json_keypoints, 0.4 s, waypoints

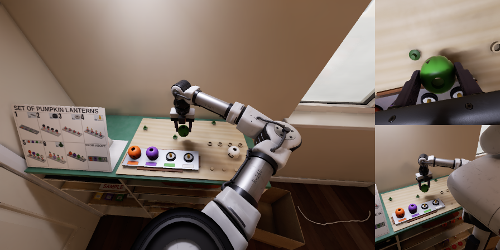R 721 -31 985, 1 -1 -100, -17 -98 1, 57. Base. Camera 253 -8 1451, 73 -7 -68, -9 -100 0
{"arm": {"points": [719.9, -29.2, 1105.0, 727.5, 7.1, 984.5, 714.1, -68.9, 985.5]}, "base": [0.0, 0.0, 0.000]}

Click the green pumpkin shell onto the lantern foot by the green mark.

{"arm": {"points": [638.9, 21.7, 1109.6, 660.4, 47.3, 989.5, 618.4, -5.5, 989.7]}, "base": [-0.2, -0.1, 0.000]}
